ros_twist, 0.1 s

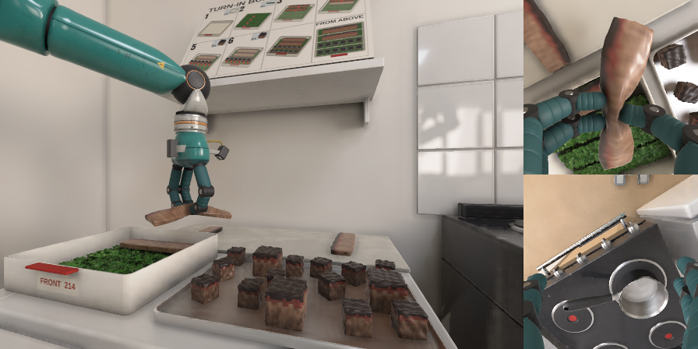R 389 -204 1169, 0 0 -100, 0 100 0, 126, tips 0 -75 146, 12 74 147, -12 74 147. L 397 493 934, 0 0 -100, -3 -100 0, 11, tips 0 15 130, 12 -13 131, -12 -13 131. Base. Head 46 0. Camera 161 65 1006, 70 72 0, 72 -70 0

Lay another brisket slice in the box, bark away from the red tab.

right_twist: {linear: {x: 0.000, y: 0.000, z: 0.000}, angular: {x: 0.00, y: 0.00, z: 0.00}}
right_gripper: {position: 0.126}
right_thumb: {thumb_x: 0.000, thumb_y: 0.000, thumb_z: 0.000}
right_index: {index_x: 0.000, index_y: 0.000, index_z: 0.000}
right_middle: {middle_x: 0.000, middle_y: 0.000, middle_z: 0.000}
left_twist: {linear: {x: -0.101, y: 0.042, z: 0.002}, angular: {x: 0.01, y: 0.01, z: -1.42}}
left_gripper: {position: 0.009}
left_thumb: {thumb_x: 0.000, thumb_y: 0.000, thumb_z: 0.000}
left_index: {index_x: 0.000, index_y: 0.000, index_z: 0.000}
left_middle: {middle_x: 0.000, middle_y: 0.000, middle_z: 0.000}
cmd_vel: {linear: {x: 0.000, y: 0.000}, angular: {z: 0.00}}
head: {pan: 0.00, tilt: 0.00}
